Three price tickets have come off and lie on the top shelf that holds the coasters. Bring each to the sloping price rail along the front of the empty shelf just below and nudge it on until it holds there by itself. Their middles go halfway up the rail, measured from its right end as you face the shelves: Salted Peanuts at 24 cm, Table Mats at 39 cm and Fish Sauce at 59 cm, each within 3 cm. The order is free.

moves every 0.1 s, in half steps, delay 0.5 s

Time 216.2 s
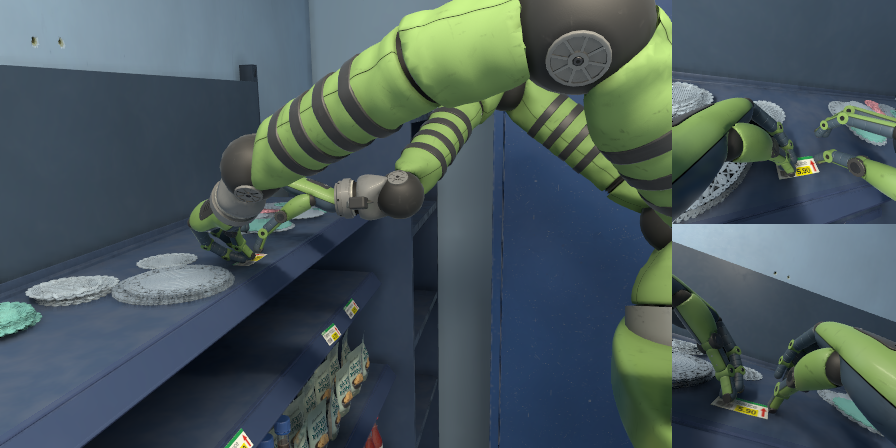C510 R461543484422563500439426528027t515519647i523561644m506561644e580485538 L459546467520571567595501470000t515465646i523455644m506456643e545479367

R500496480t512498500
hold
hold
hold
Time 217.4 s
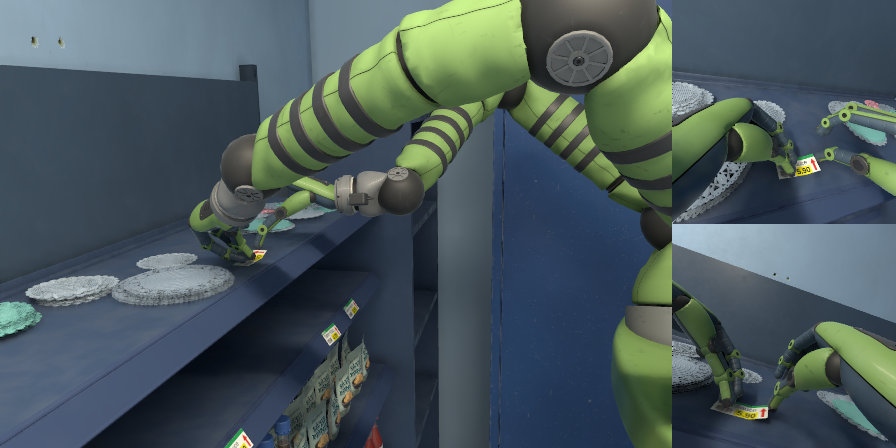C510 R461542484422563499439426529025t516521647i523561644m506561644e581484538 L459546467520571567595501470000t515465646i523455644m506456643e545480367

R503506490534500489500t503494499
R501506492527500492500t497495500
R500508490t495495500
R499506488t494496500
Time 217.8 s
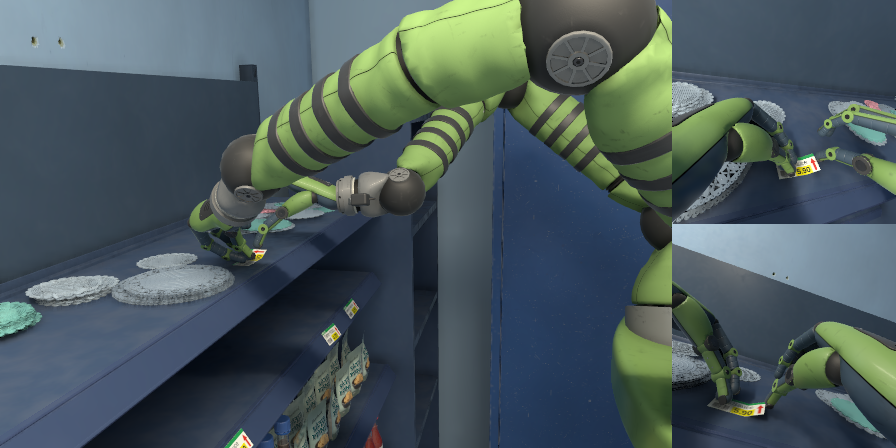C510 R461542485423563500439425527023t522523647i523561644m506561644e582483538 L459546467520571567595501470000t515465646i523455644m506456643e545480367

R496506485t497497500
R496506485t495496499
R496506485t496496499
R496506485
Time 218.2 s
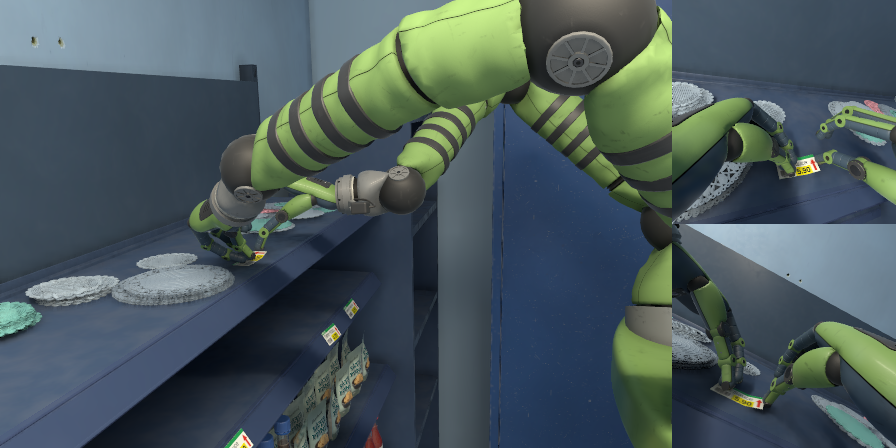C510 R462544484426566511435425514025t523521647i523561644m506561644e581482534 L459546467520571568595501470000t515465646i523455644m506456643e545480367

R497506490t499496500 L502506499
R497506492
Rt502496500
Rt504496500
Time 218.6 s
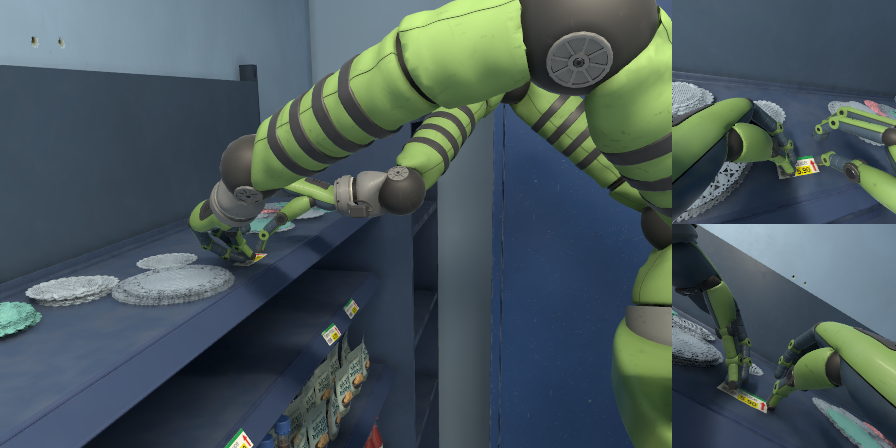C510 R461544482426566512435425513025t516521647i523561644m506561644e580482532 L459546467520571568595501470000t515465646i523455644m506455643e545480367

Rt505497500
Rt506497500
Rt507497500
Rt507497500
